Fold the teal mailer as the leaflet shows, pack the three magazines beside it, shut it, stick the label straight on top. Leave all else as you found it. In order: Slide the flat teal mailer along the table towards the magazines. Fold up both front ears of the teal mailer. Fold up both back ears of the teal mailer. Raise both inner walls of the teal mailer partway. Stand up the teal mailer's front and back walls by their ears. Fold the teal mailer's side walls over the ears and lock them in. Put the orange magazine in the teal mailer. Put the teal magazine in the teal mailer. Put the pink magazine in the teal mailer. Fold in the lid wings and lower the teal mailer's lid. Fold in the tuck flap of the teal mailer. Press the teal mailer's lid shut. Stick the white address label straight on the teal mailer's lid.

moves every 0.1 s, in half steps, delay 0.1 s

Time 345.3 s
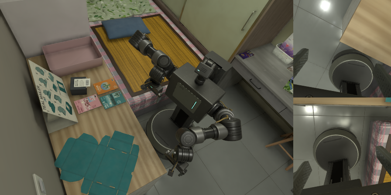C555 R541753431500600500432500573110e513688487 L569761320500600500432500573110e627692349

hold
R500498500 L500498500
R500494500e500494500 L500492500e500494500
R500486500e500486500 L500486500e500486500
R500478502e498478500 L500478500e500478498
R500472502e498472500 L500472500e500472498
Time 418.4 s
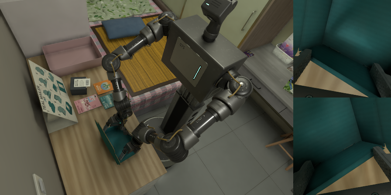C555 R479795386461590480420456459102e474691436 L507795344467590472570544557101e553691320

hold
hold
R498512496 L496512498
R501488490 L492488503
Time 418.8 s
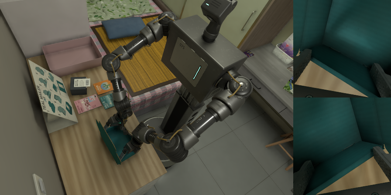C555 R479795386461590480420456459101e474691436 L507795344467590471570544557101e553691320

R503460486 L490460505
R505438490e485454491 L491436507e485452489
R508430501 L504430506
R505440514502500498460 L510440503504500498484
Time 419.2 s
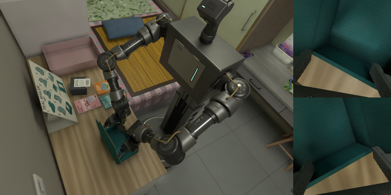C555 R479787383466592483418462457100e472686435 L505786344471592475572538558100e551686318

R486458547500502498460 L519460491515504491500
R470476582502500500460 L525474482529508484500
R460486603504490502460e451472585 L532480478537512483500
R462488605510478507465 L536478481539512483500
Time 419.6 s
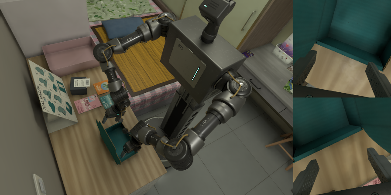C555 R476779395466593484418462456076e465680442 L510778342477597488576525560084e555678310

R460492603515464511500 L539476483539512483500
R458502599519454515500e470496598 L535476483537512485500
R455514597521448516500e479512615 L521486490525508492500
R451524595523446516500e487518623
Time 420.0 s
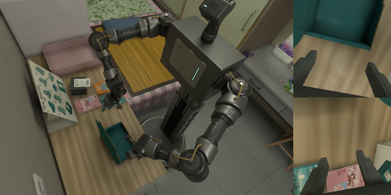C555 R467778416462591484437462433048e457675460 L517773339487598515582502557084e567673298

R449526592523446518500e494518626 L500502502
R451526593521446518500e506520637
R453524593521444518500e517520642
R453524591523444518500e526516636
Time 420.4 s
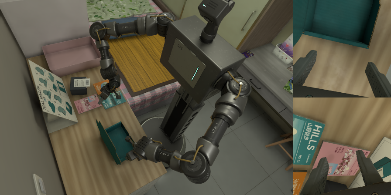C555 R456783435458589482472469409048e456679486 L517773339488598518583500556084e569673297

R453524589523444518500e531512623
R451524587521444518500e534506607
R451526589521444520500e537506597
R453526591521444520500e536502583
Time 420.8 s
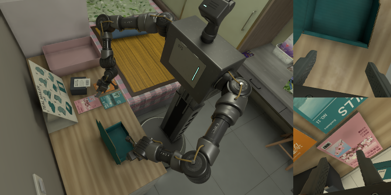C555 R446788453454587479512483402048e461681511 L517773339488598517583500556084e569673297

R457526587521446518500e533502569
R462522575517452515500e528502552
R476514548511468511500
R491506517
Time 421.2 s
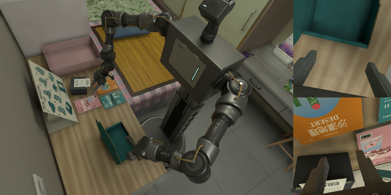C555 R438793470453584474546499411048e467682526 L517773339488598517583500556084e569673297

hold
hold
hold
hold
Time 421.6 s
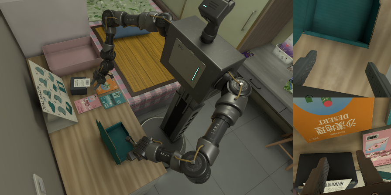C555 R437793470452584473549500413048e468682527 L517773339488598517583500556084e569673297

hold
R504498502 L502500500
R506498502 L502500500500500498500
hold
